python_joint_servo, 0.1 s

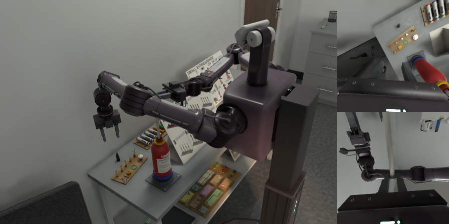R joints 93 34 -103 124 22 -13 83, 408 177 470, 24 96 17, -97 25 -1, 19. L joints 121 33 -132 71 -77 32 92, 586 308 269, -1 0 -100, -50 -87 1, 50. Torso joints 725. Base. Camera -340 955 1084, 56 -63 -54, -78 -63 -7
right.servo_j([1.631, 0.590, -1.796, 2.159, 0.379, -0.218, 1.455])
right.gripper.move(0.019)
left.servo_j([2.120, 0.583, -2.299, 1.244, -1.339, 0.556, 1.608])
left.gripper.move(0.050)
torso.move(0.725)
base.move(0.000, 0.000, 0.000)

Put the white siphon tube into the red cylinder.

right.servo_j([1.612, 0.588, -1.807, 2.157, 0.393, -0.213, 1.431])
right.gripper.move(0.000)
left.servo_j([2.117, 0.584, -2.299, 1.245, -1.337, 0.554, 1.609])
